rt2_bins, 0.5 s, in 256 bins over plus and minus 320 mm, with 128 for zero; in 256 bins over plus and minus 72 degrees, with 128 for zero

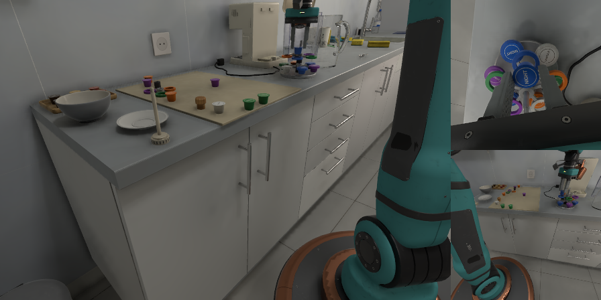R 521 -462 971, 0 0 -100, 91 42 0, 33. Camera 109 511 1085, 55 -69 -47, -79 -61 -3

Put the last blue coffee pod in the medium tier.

0 128 129 118 128 128 128 182
